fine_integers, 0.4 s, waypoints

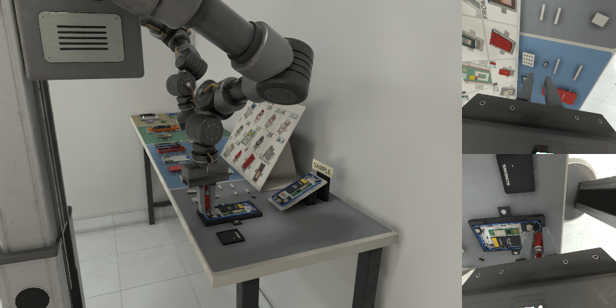R 274 26 40, 1 0 -100, -98 -22 -1, 15. L 338 348 133, 35 5 -94, -94 1 -35, 22. Base. Camera 106 -773 430, 27 92 -29, 96 -28 0
27448,2568,4023,-24513,19599,-97,1474,33794,34800,13263,-20053,20081,-3045,2213,0,0,0

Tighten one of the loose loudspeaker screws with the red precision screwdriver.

27448,2577,3811,-12125,28930,25,41,33813,34801,13269,-20051,20084,-3038,2213,0,0,3
